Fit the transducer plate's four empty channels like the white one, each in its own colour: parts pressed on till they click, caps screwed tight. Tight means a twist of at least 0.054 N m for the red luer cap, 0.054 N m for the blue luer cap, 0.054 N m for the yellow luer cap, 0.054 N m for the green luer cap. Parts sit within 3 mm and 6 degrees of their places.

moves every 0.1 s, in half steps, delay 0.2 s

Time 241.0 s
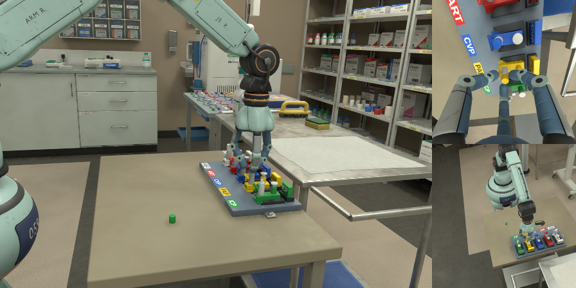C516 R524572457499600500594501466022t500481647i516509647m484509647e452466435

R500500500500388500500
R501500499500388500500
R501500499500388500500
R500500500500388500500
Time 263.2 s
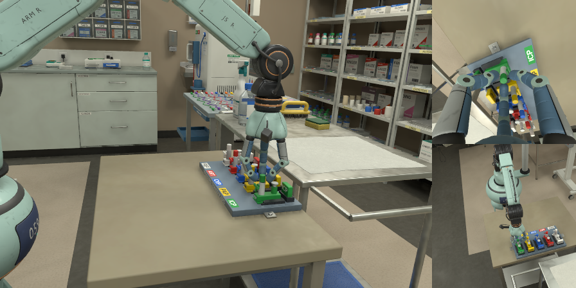C516 R528572441499600500418499558020t500482647i515509647m485509647e455466428

R500500500500500500500t500502499i495497499m501499499
Rt500504498i495497497m505497497
Rt500508495i490494493m511493493
Rt500512494i486492491m516491491
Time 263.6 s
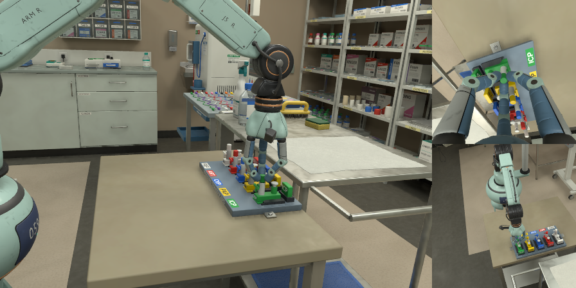C516 R529572441499600500416499555011t500486648i511507648m488507648e455466428

Rt500510495i489493493m513493493
Rm512493493
hold
hold
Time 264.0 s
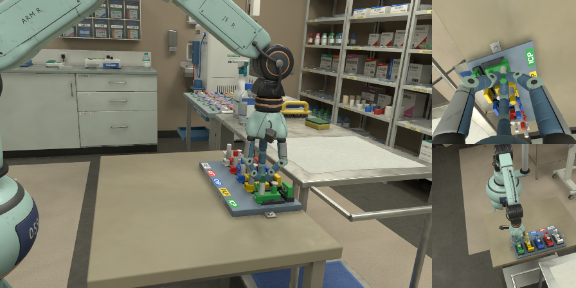C516 R529572441499600500416499555009t500487647i510506646m490506647e455466428

R500500500500518500500t500510495i488493493m513492492
R500500500500540500500
R500502500500564500500t500511495
R501502501500584500500i487493492m513491492
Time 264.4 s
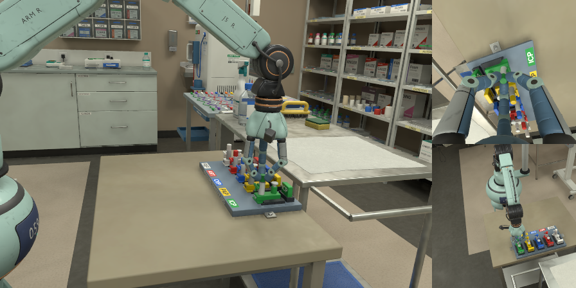C516 R529572441499600500419499559009t500487647i510506646m490506646e455466428

R501502501499596501500t500512494i486493491m514491491
R501502501499604501500t500513493i484492490m515490490
R503502500500608500500
R503502500500608500500
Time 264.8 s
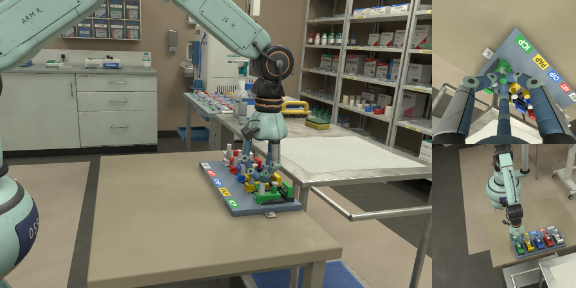C516 R529572441499600500464500593009t500487647i510506646m490506646e455467428

R500502500499608501500m515489490
R500502500499608501500
R501502501500608500500
R500500500500608500500
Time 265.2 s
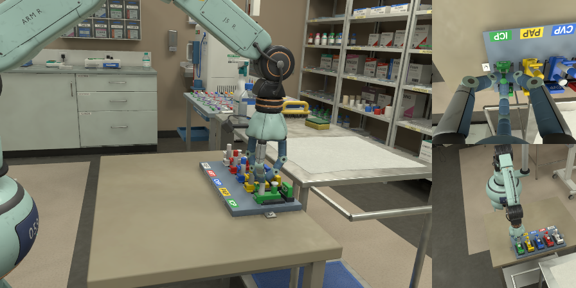C516 R529572441499600500543501590008t500487646i510506646m490506646e455467428

R500500500500610500500
R501502501500608500500
R501502501500608500500
R500502500499608501500
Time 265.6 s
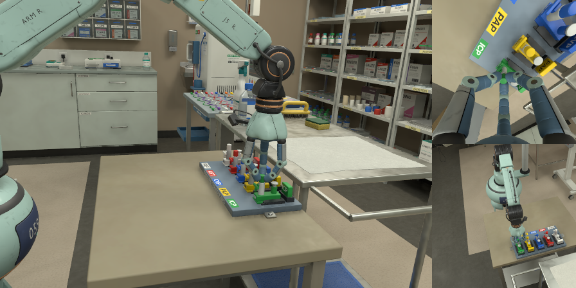C516 R529572441499600501595501531008t500487646i510506646m490506646e455467428

R501502499499608501500
R501502501500608500500
R501500501500608500500
R501500501500608500500
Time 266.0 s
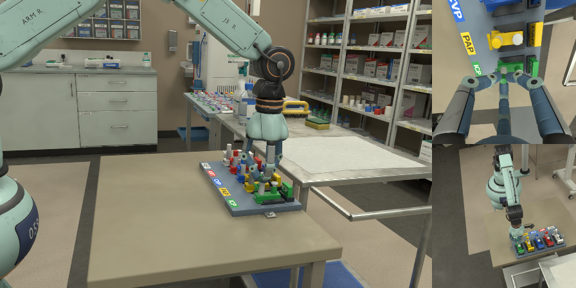C516 R529573441499600501588501452008t500487646i509506646m490506646e455467428

R501502499500608500500
R501502499500608500500
R501502501500610500500
R501502501499606501500i484494491m513486490
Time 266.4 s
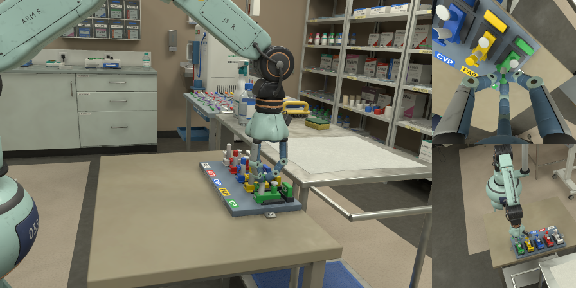C516 R529572441499600501527501404008t500487646i510505646m490507646e455467428

R500502500499596501500i483496491m512484490
R500502500500580500500t500511494i485500493m508483492
R500500500499546499500t500512494i483501493m508481491
R500500500500516500500i483502493m509479491
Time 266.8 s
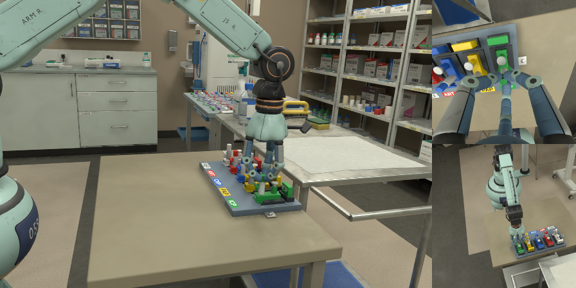C516 R529573441499600501452500412008t500488646i511501645m493510646e455467428

R501500501t500513493i484503493m508479490
Rm508478490
Rt500510495i491499495m509485492
Rt500503499i496501499m503495498
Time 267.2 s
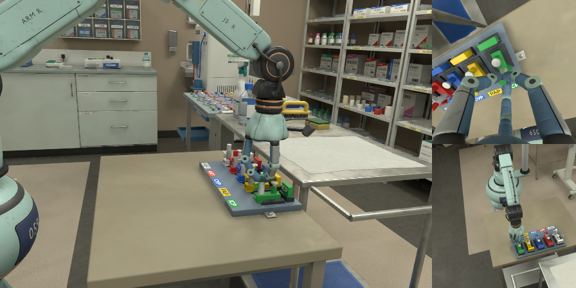C516 R529573441500600501435500424007t500488646i509501645m493511646e455467428

Rt500499500i501500500m499500500
Rt500497500i502502500m497501500
Rt500495500i504503500m495501500
Rt500493500i507507500m492500500
Rt500496500i506507501m491500500
Rm494498500
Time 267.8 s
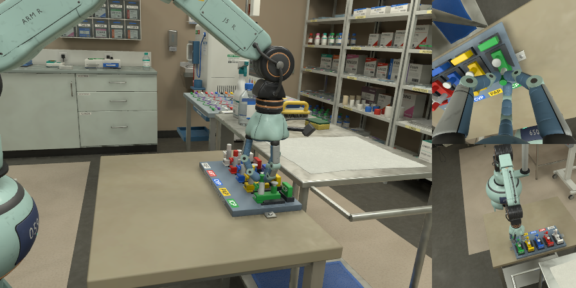C516 R529573441500600501435500424013t500485646i512502645m491513646e455467428

hold
Ri501502501m499498501
hold
hold
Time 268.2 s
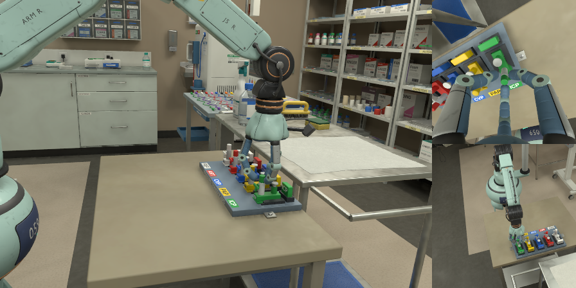C516 R529573441500600501435500424025t500480646i517509646m482511647e455467428

R500480500
R499456499t500493501i505503500m495502500
R487426495499490499500t500484501i514508500m487507500
R471408489499476499500t500485500
R441416478499458501500
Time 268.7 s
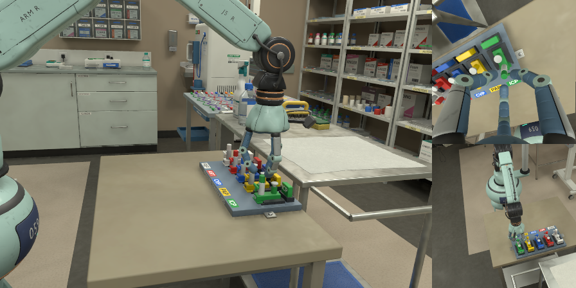C516 R529566441500600501436500423031t500477647i520511647m480512647e454465427

R415442465499446501500
R404468462499442501500i501501500
R406490465499448501500
R431504474499462501500
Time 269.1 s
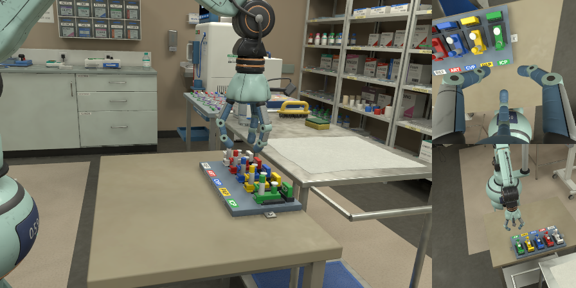C516 R515551435501600500464500407056t500464646i531518647m470517647e440451424

R457508483499476501500
R480506491499488501500
R494502497
hold
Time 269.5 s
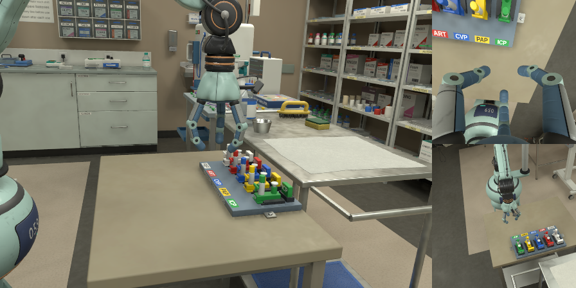C516 R501551430501600499489499401056t500464646i531518647m469518647e428443422

hold
hold
hold
hold
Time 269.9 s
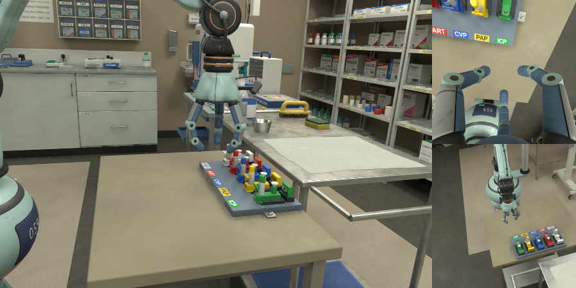C516 R501551430500600499489499401056t500464646i531518647m469518647e428442422

hold
hold
hold
hold
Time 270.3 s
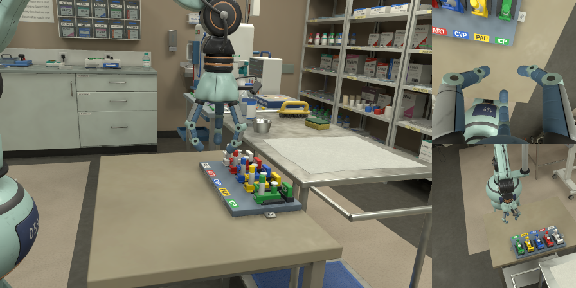C516 R501551430500600499489499401056t500464646i531518647m469518647e428442422

done
